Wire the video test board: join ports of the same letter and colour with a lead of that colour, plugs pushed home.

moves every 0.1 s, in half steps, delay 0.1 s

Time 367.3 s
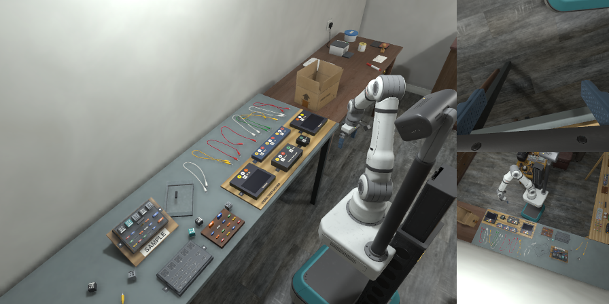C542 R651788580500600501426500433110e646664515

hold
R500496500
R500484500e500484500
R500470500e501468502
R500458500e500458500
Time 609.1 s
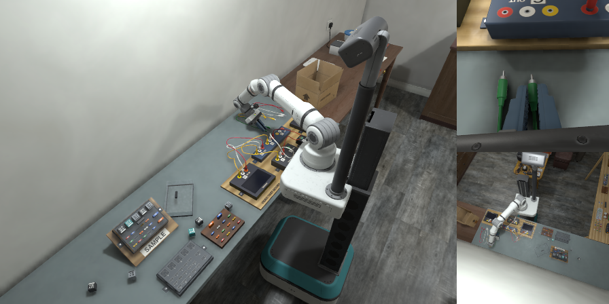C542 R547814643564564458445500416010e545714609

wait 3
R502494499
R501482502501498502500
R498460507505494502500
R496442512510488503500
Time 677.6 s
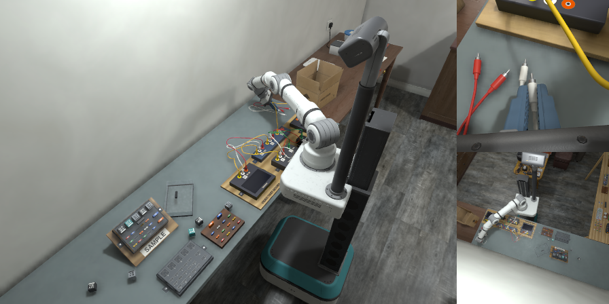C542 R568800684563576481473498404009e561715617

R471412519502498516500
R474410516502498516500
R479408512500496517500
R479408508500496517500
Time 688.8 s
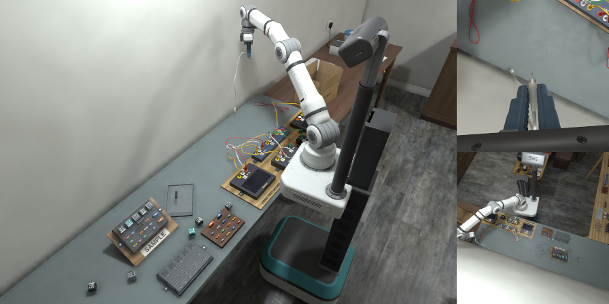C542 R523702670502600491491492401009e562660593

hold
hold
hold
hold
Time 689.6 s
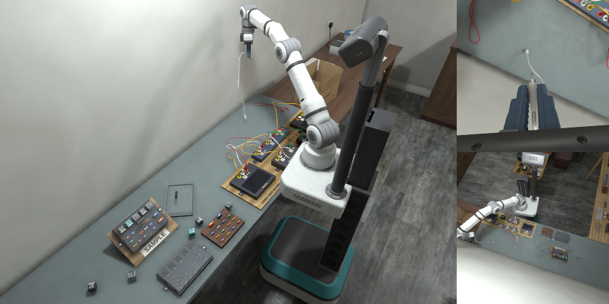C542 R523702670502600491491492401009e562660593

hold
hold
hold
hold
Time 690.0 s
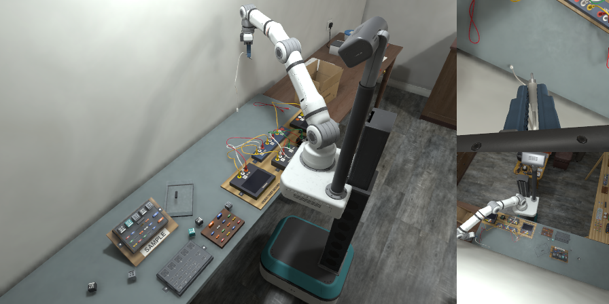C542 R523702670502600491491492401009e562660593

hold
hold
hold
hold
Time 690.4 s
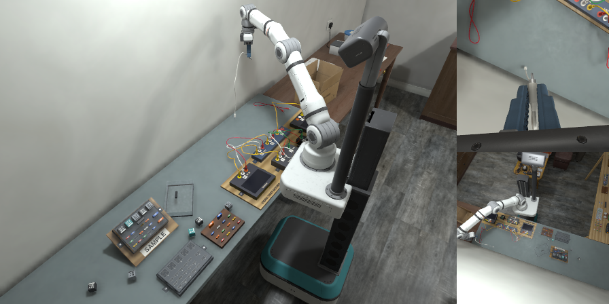C542 R523702670502600491491492401009e562660593

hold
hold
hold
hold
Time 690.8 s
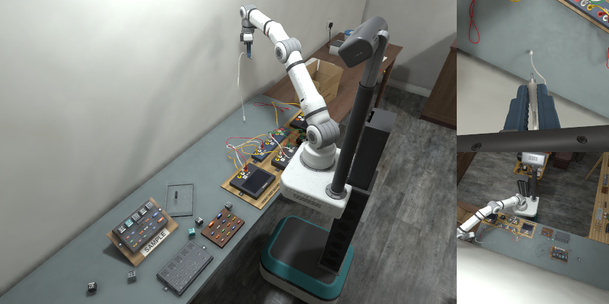C542 R523702670502600491491492401009e562660593

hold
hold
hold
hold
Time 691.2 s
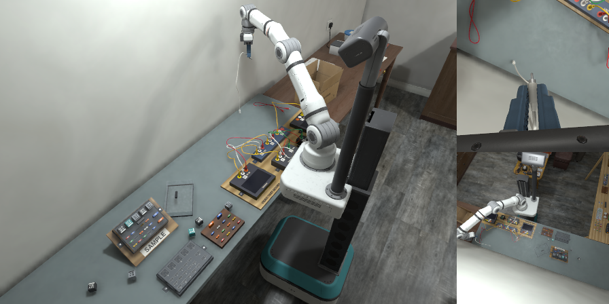C542 R523702670502600491491492401009e562660593

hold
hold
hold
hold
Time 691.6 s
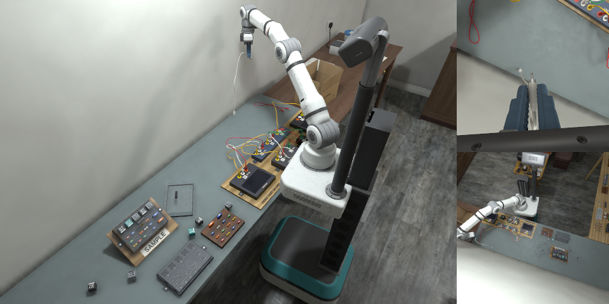C542 R523702670502600491491492401009e562660593

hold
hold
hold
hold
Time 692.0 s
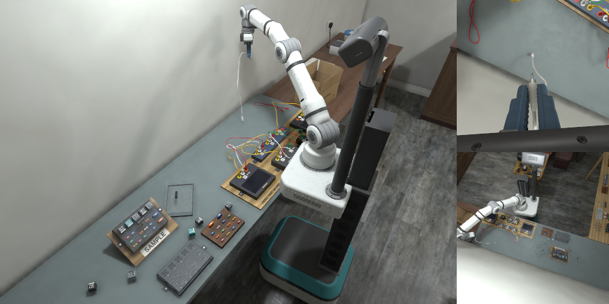C542 R523702670502600491491492401009e562660593

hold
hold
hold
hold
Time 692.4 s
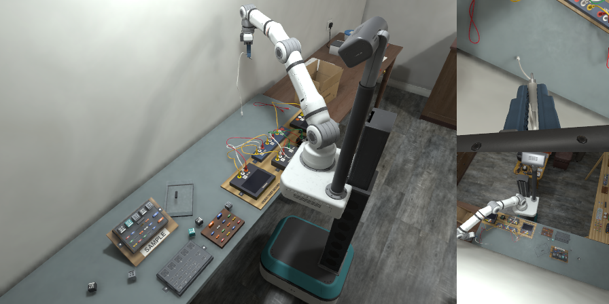C542 R523702670502600491491492401009e562660593

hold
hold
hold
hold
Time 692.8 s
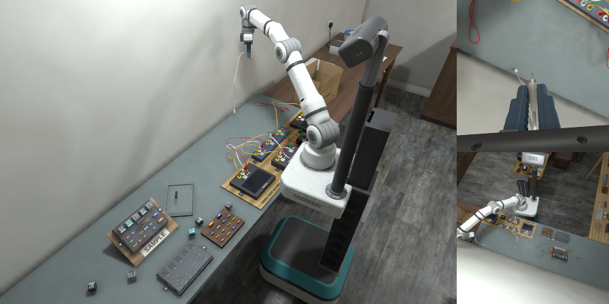C542 R523702670502600491491492401009e562660593

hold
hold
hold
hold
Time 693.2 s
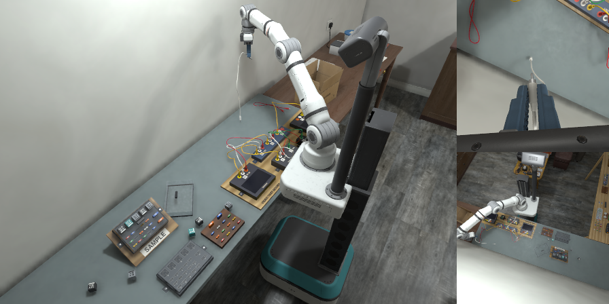C542 R523702670502600491491492401009e562660593

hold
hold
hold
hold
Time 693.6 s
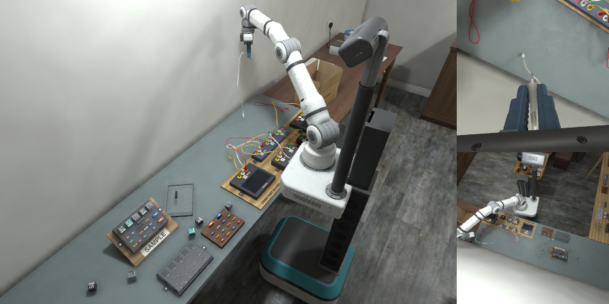C542 R523702670502600491491492401009e562660593

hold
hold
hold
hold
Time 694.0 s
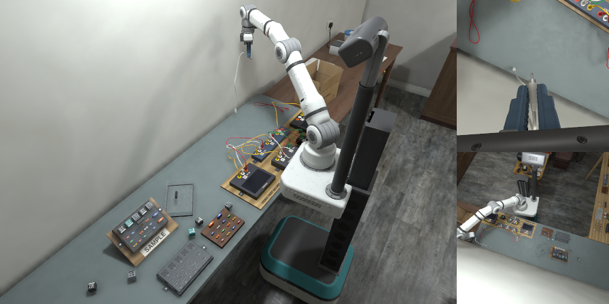C542 R523702670502600491491492401009e562660593

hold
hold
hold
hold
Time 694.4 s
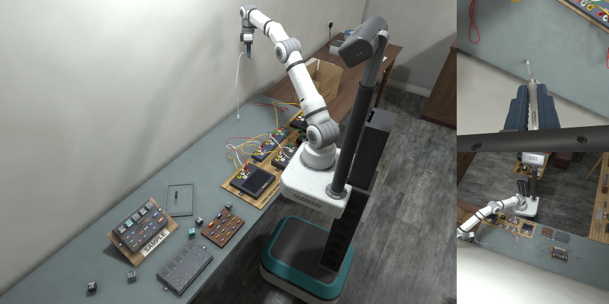C542 R523702670502600491491492401009e562660593

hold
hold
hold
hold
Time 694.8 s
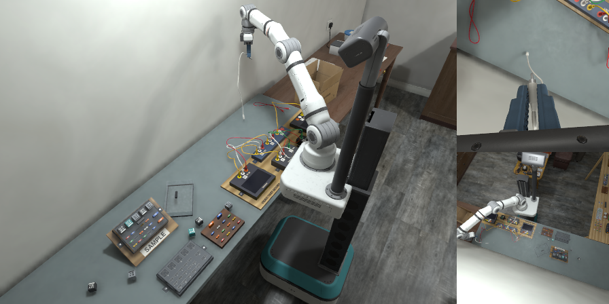C542 R523702670502600491491492401009e562660593

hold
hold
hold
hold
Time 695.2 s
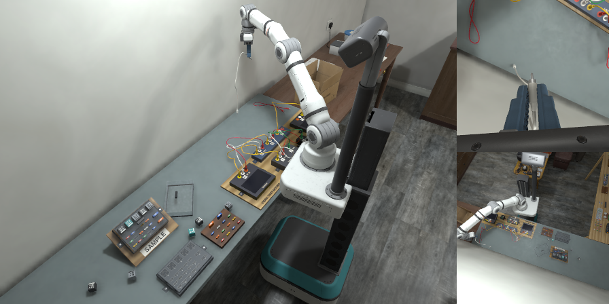C542 R523702670502600491491492401009e562660593

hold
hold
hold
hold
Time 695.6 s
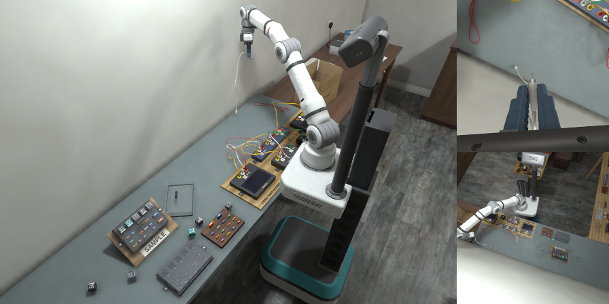C542 R523702670502600491491492401009e562660593

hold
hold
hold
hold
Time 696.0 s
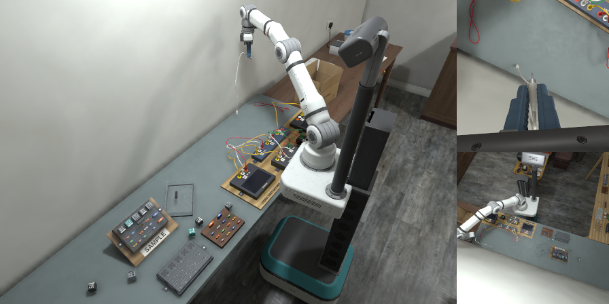C542 R523702670502600491491492401009e562660593

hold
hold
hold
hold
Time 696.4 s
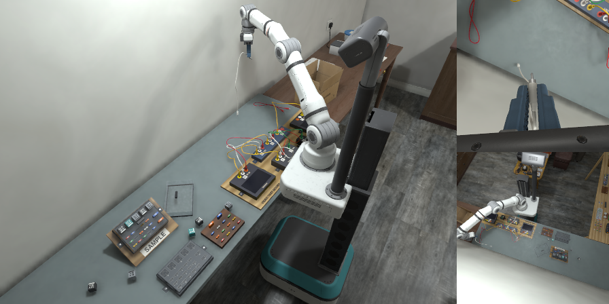C542 R523702670502600491491492401009e562660593

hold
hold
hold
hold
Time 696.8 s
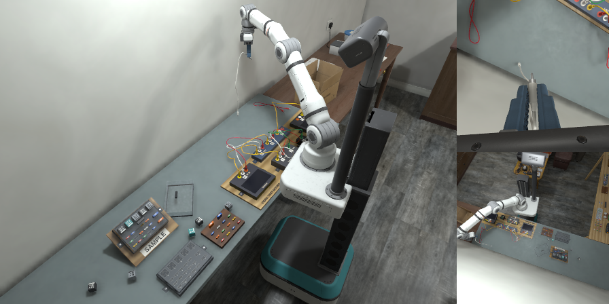C542 R523702670502600491491492401009e562660593

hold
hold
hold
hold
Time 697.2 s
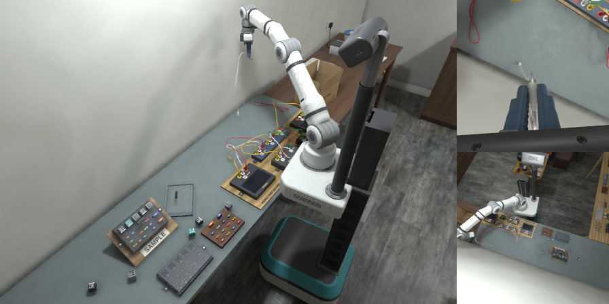C542 R523702670502600491491492401009e562660593

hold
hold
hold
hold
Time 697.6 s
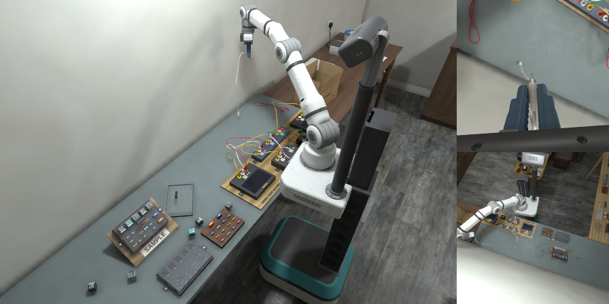C542 R523702670502600491491492401009e562660593

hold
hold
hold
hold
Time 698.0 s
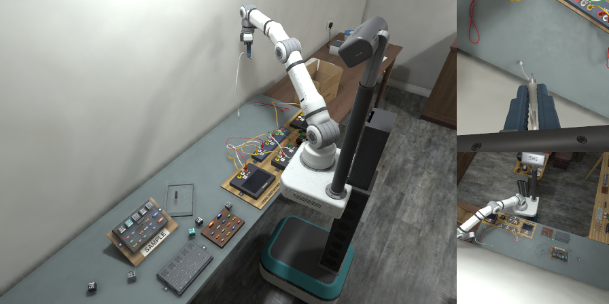C542 R523702670502600491491492401009e562660593

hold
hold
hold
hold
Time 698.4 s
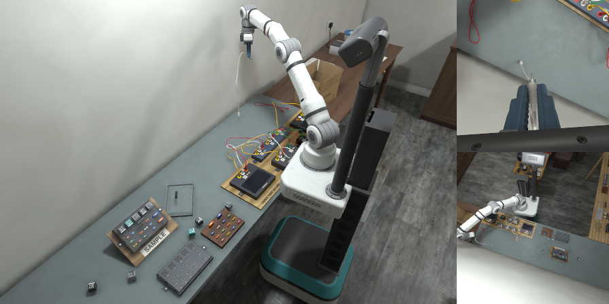C542 R523702670502600491491492401009e562660593

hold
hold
R493500494499500503500
R487504488500500504500
R478512476501498508500
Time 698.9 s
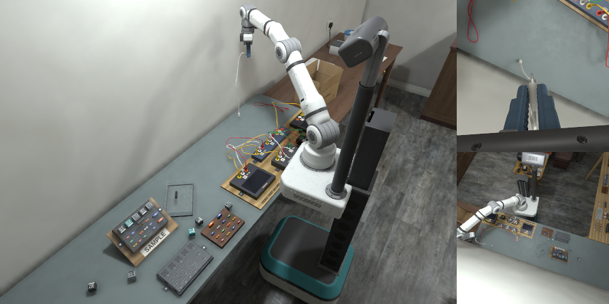C542 R522703669501600491491491401009e562659592

R473522467502498512500
R479538465501498515500
R487554464502496516500
R503568467502496516500
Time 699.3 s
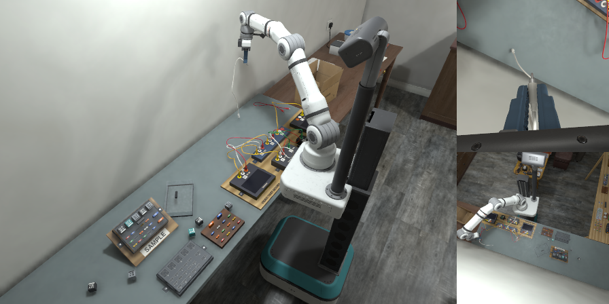C542 R517711662491599492494491401009e565650584

R520574467502496516500
R533576468500498517500
R543576471500498517500
R547576472502496516500
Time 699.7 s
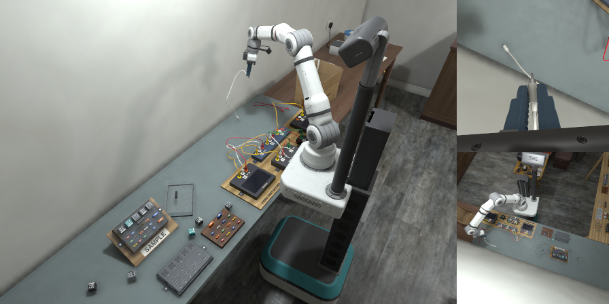C542 R523728655479597492497492400009e572644578

R549576471502496516500
R551574470502498516500
R555572471502498516500
R559566469502496516500
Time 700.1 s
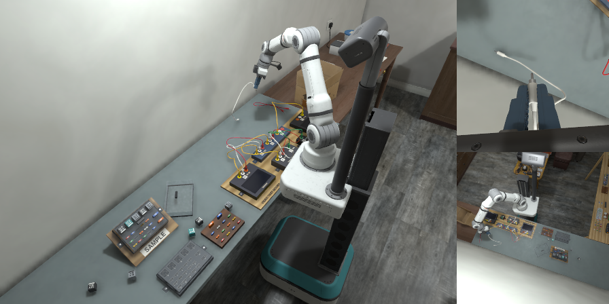C542 R533743649468595493500493400009e577641577

R563560468501496515500
R567554467501496515500
R570552465500496517500
R573552466500496517500
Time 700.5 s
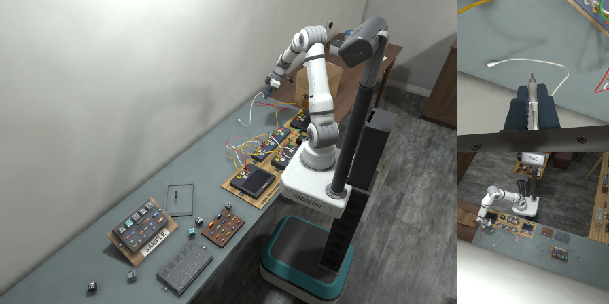C542 R549757641455589493504494400009e586641579

R573550466502498516500
R571550467501498515500
R569550468501496515500
R563552474502496516500
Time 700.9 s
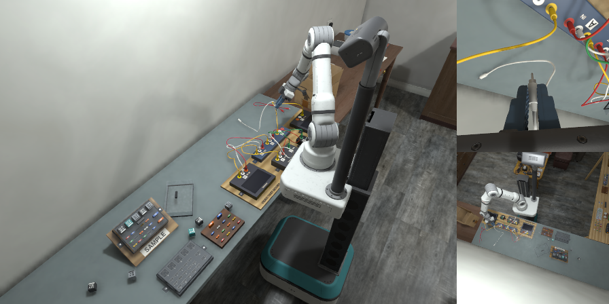C542 R564768634445583493507496400009e596644584

R552558480502496516500
R537564484501496515500
R520568490500496513500
R504568492500498513500
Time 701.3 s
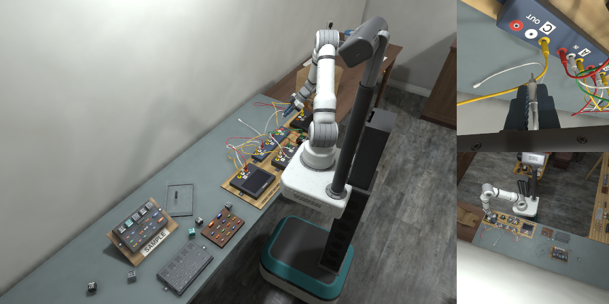C542 R573782631436577492510498401009e605654595

R492562495500498513500
R485550495502498510500
R483538494501498508500
R485524495
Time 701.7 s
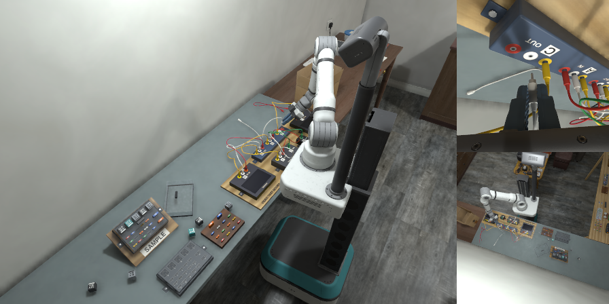C542 R570792630431572491511499401009e607662602

R490512497501500502500
hold
hold
hold
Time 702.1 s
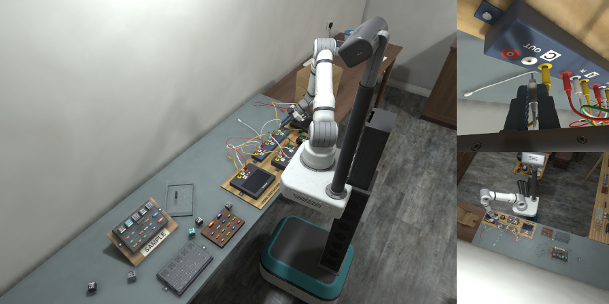C542 R569795629430571491512500401009e606666605

R500502500
R501508502
R499510503
R499510503
R498510501
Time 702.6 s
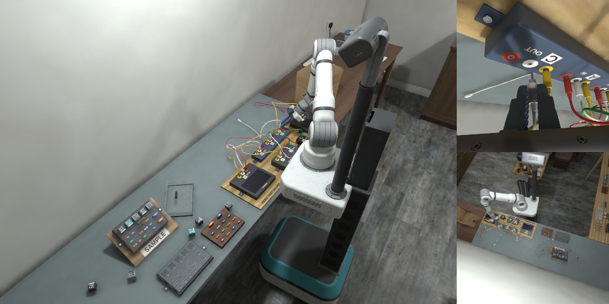C542 R569796630430571491512499401009e606667606

R500510500
R500510500
R500510500
R500510500
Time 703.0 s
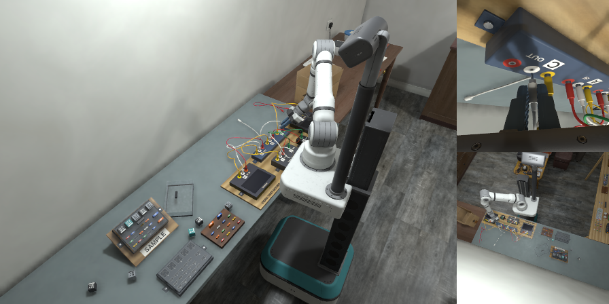C542 R569799630430571491512500401009e606669607

R500512500
R500512500
R500514500
R498516501
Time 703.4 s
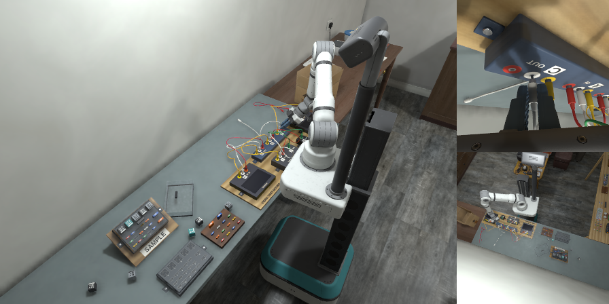C542 R569800630429570491512500401009e607671608

R498520501
R498524501
R497526499
R497524499
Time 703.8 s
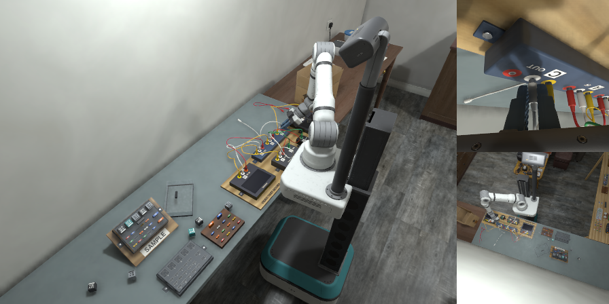C542 R569802630428569491512500401009e607673609

hold
hold
R500512500
R500504500500500494510
